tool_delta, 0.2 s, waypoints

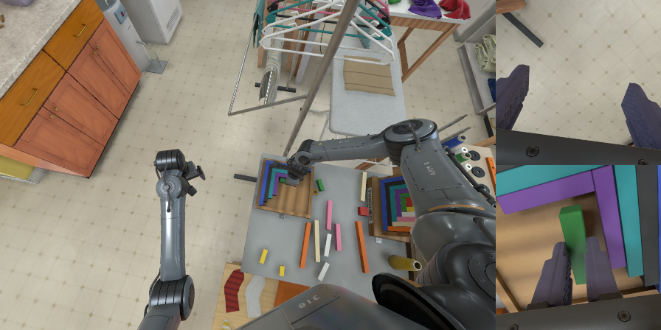R 202 904 267, 0 100 0, 26 0 97, 18. L -229 736 216, 0 100 0, -91 0 -41, 94. Base. Camera 1864, 0 93 36, 100 0 0

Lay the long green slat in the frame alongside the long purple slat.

R500515504500500493482 L500500500 B500500500
